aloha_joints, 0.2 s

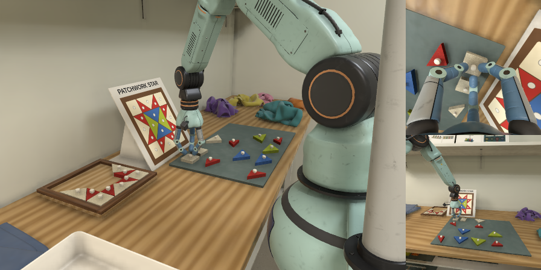R joints 28 42 100 4 34 -20, 442 -249 48, -1 0 -100, 98 -20 -1, 22, tips 0 -19 147, 16 10 146, -16 9 146. Torso joints 308. Base. Camera -2 550 419, 42 -85 -33, -90 -45 1
[0.497, 0.728, 1.747, 0.070, 0.589, -0.350, 0.15, 0.000, -0.019, 0.147, 0.016, 0.010, 0.146, -0.016, 0.009, 0.146, 0.308, 0.000, 0.000, 0.000]

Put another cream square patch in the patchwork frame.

[0.495, 0.748, 1.749, 0.072, 0.566, -0.351, 0.15, 0.000, -0.018, 0.147, 0.017, 0.009, 0.146, -0.016, 0.009, 0.146, 0.308, 0.000, 0.000, 0.000]
